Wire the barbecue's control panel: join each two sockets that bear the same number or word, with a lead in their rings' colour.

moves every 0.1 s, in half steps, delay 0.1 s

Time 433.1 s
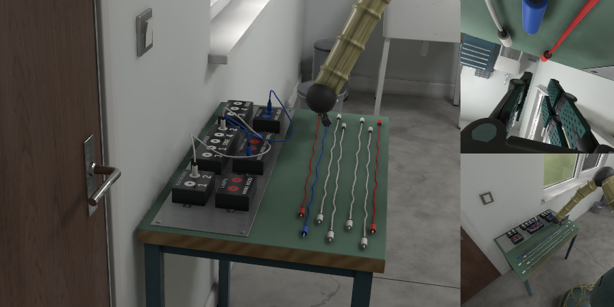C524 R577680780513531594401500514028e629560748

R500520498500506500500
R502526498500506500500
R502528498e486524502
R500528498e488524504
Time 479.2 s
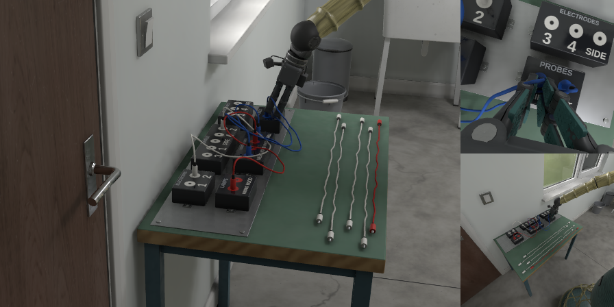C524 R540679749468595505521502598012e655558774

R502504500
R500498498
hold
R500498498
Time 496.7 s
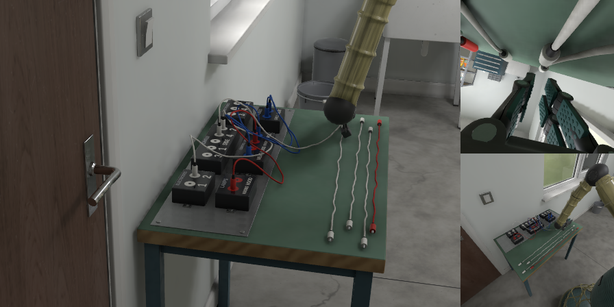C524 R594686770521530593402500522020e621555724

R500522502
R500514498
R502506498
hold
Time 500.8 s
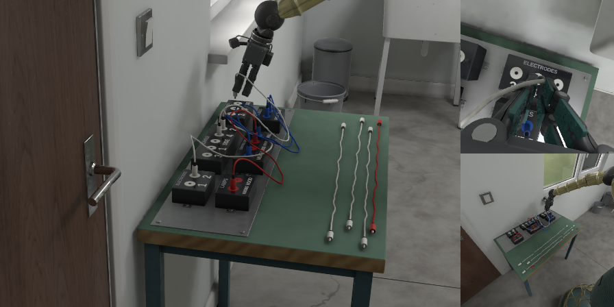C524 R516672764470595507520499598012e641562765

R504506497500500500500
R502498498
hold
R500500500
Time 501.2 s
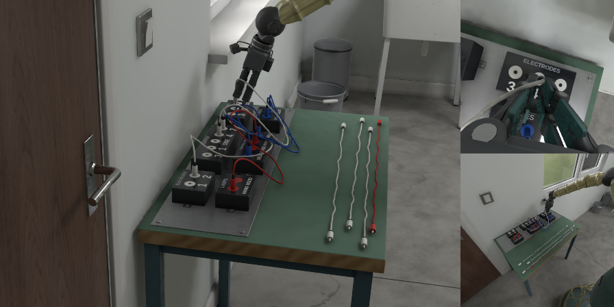C524 R517673764470595507520500598012e641562765

R500502500
R500506500498500500500
R500510500
R500516500498500500500
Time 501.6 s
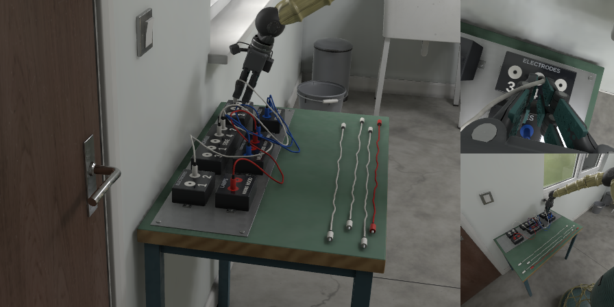C524 R517674765470595506520500598012e641564766

R500520498
R500522498
R502520498
R502524500
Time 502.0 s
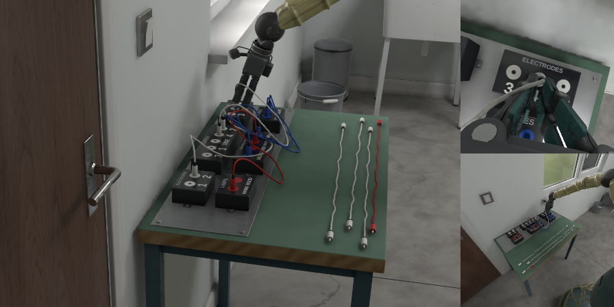C524 R517678765469595506520501598012e640565766

R502526500
R500528500
hold
hold
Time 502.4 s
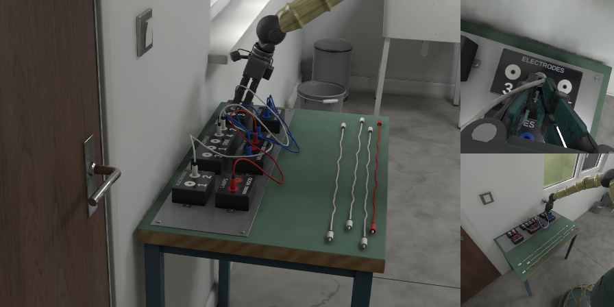C524 R517679765468594506520501598012e639565765

R502514500
R502508500
R502502500
R502496498
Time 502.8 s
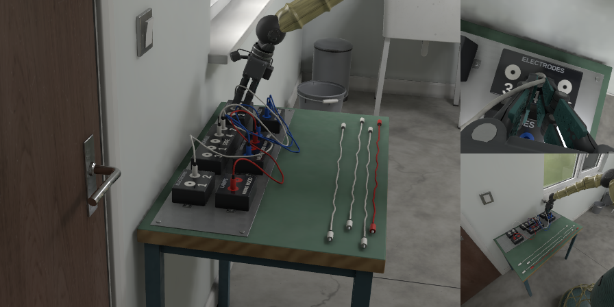C524 R517679765469595506520501598012e639565765

hold
R502496498
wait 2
R502496498500500500516
hold
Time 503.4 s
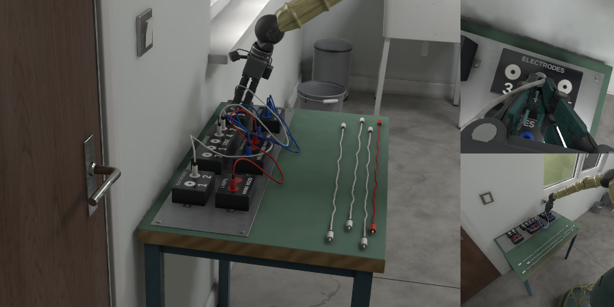C524 R517679765469595505520501598012e639565765

hold
hold
hold
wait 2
R504480497
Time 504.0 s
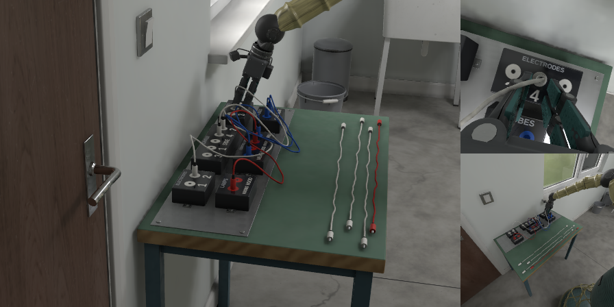C524 R517679765469595505520501598028e639565765

R510460497
R516436496e531470508
R522418495500500498500e538466511
R521410493493506495500
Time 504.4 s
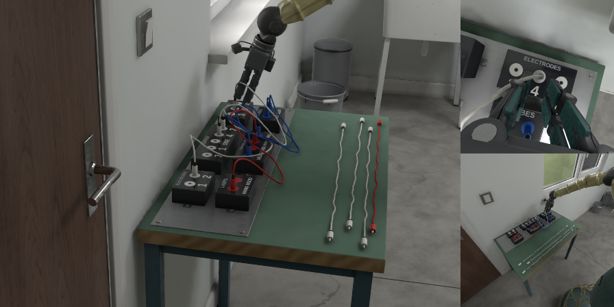C524 R519669764469595505520501598028e646559767

R520414485486512490500
R522432455477518483500
R525454420469524480500
R528474393467526478500e494494489
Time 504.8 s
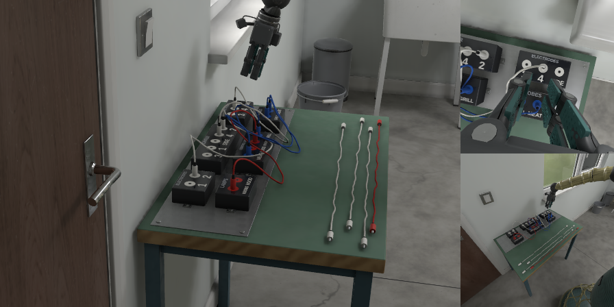C524 R524652757478597496531511594028e649554766

R530486377469526478500e490496485
R529494369471526478500e488496484
R529496369471524480500
R531496369471522480500
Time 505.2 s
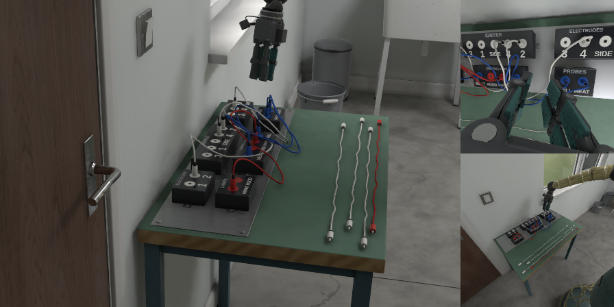C524 R530649732490597477552524582028e647552763

R533496368471522482500
R531496369471522482500e490500489
R531496371471522482500e489506493
R529496371471522482500e487506492
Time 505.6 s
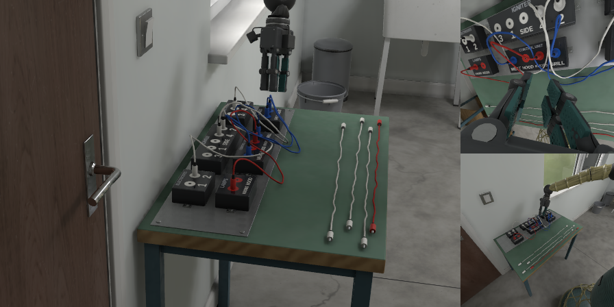C524 R537648704498591459568531566028e645551759

R531498371471522482500e485506490
R531498369473520481500e484506488
R531496369474520483500e482508488
R531498371472522484500e483512492
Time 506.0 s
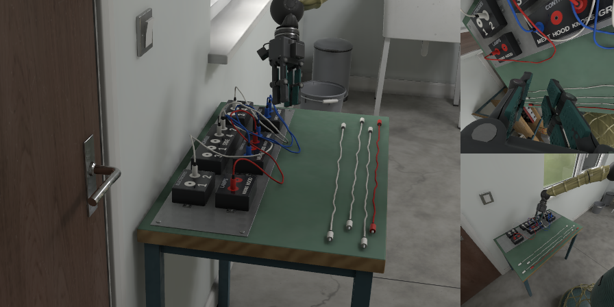C524 R544647676501582443581533548028e642551756

R533498372471522482500e479516493
R531500373471522482500e475520491
R531500371473522481500e473524492
R533502370473522481500
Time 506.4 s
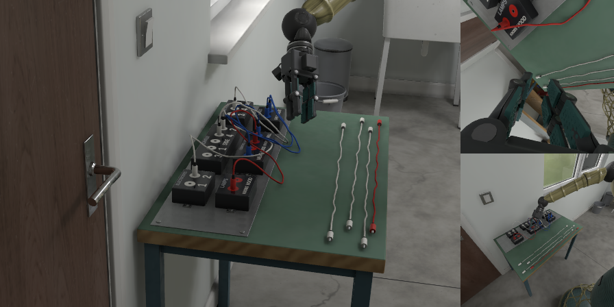C524 R550647649500569428592529528028e637554753

R531504373472522484500
R531516375470524484500
R530528377469524482500
R529540385471524480500
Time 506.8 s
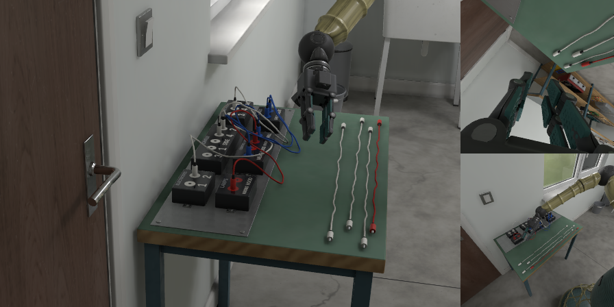C524 R557649621495553416598520507028e628565751

R528550393471522482500e438618504
R522560420474520485500e445628511
R513566450480518487500e458632518
R509568464482514488500e467642523
